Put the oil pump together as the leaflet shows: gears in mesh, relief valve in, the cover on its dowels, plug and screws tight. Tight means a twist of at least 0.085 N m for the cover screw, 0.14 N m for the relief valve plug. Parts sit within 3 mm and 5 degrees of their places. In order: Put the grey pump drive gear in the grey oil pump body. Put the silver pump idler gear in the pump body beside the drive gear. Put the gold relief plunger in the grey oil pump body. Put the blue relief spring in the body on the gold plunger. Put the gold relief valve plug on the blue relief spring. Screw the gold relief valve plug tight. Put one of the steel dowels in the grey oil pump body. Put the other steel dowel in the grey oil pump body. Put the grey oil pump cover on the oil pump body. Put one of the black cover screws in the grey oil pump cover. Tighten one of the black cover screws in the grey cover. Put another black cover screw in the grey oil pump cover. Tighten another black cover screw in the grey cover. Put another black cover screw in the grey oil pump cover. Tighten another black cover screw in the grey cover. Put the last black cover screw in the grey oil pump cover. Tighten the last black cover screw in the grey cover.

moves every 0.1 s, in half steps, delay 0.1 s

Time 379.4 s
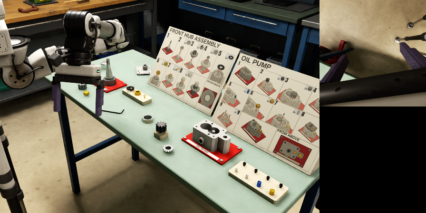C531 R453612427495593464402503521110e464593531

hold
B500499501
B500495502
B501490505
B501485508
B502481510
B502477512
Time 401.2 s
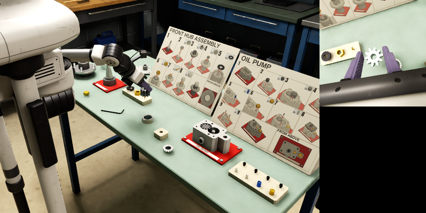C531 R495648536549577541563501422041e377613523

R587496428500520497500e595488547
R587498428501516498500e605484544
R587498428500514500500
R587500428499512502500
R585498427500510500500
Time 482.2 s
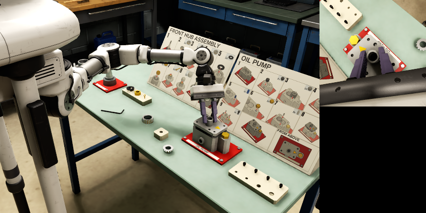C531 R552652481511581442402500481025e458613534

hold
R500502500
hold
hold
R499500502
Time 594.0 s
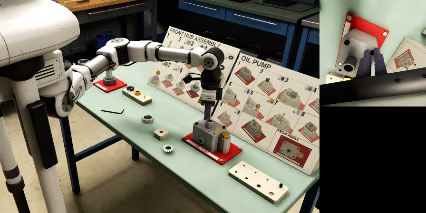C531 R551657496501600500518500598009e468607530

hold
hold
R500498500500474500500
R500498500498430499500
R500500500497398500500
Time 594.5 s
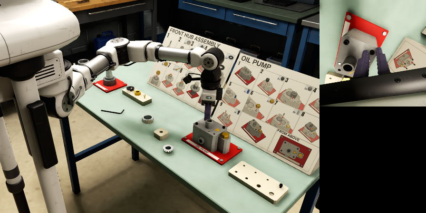C531 R551657496501600500506500600016e467606530

R500502500499388502500
R500500500499386502500e500500500
R500500500500386500500
R500500500500386500500
R500500500497386500500
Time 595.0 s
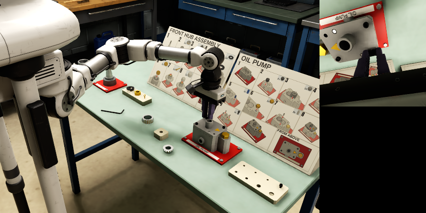C531 R551657496501600500418501558016e467605530

R500500500497386500500
R500500500500386500500
R501500498500386500500
R500500500498386499500
R499500502497386500500
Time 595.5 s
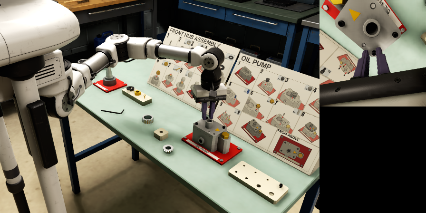C531 R551657496502600500408501460016e467602530

R500500500499386502500
R501500498499384502500
R500500500500384500500e497494500
R499500502500386500500
R500500500500386500500
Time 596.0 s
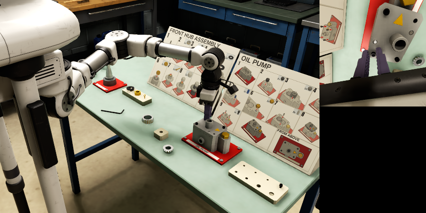C531 R551657496501600500488500401016e467600530

R500500500498386499500
R500500500498386499500
R500500500499386502500
R500500500499386502500
R500500500500386500500
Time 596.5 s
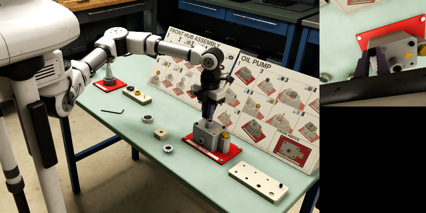C531 R551657496501600500579499438016e467596529

R500500500500386500500
R500500500497386500500
R500500500497386500500e500488497
R499500502500384500500
R500500500500386500500
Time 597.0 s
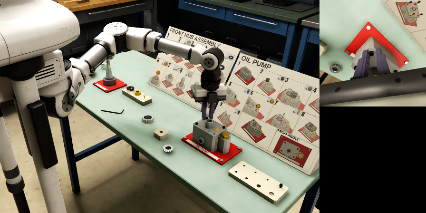C531 R551657496501600500593499535016e466591528

R498500499499410502500
R500500500499454502500
hold
R500500500
R500500500500500500484
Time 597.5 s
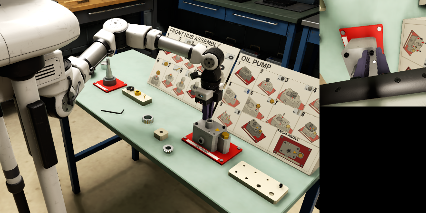C531 R551657496501600500564499577016e467589527

hold
R500500500
hold
hold
hold
R502500501501526498500
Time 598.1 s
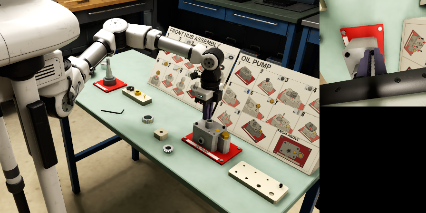C531 R551657496501600500564500577008e467589527

R503500502501568498500
R503500502501602498500
R503500502501614498500
R503500502501616498500
R505500504501614498500e501524506
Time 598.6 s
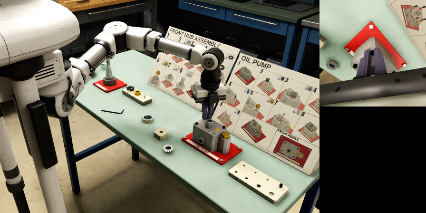C531 R551657496501600500600499505008e467592528

R505500504501614498500
R505500504500616497500
R506500502501616496500
R508500503501616496500
R508500503501616496500
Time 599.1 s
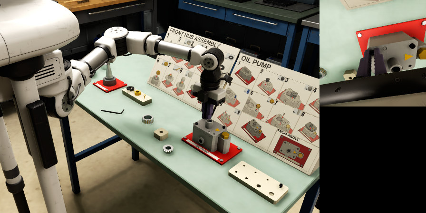C531 R550657496500600500556499417008e467597529

R508500503500614497500
R509500502501614496500
R507500501501616496500
R507500501501616496500
R507500501500616497500e502516501
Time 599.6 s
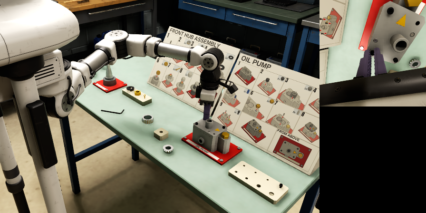C531 R550657496500600500458500409008e467600530

R507500501500616497500
R507500501501616496500
R506500499501616496500
R506500499500616497500
R506500499501614498500
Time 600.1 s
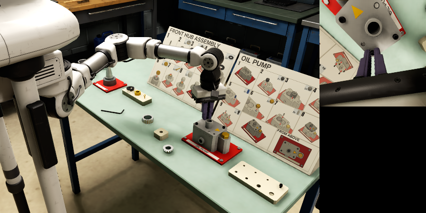C531 R551657496501600500402501480008e467603530

R506500499501614498500
R506500499501616498500
R504500498500616497500e502518501
R504500498500616497500
R503500500500616497500
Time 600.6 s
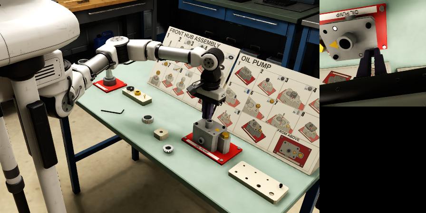C531 R551657496501600500432501573008e467605530

R503500500501616498500
R503500500501616498500
R503500500501590498500
R504500501501546498500
R504500501501514498500
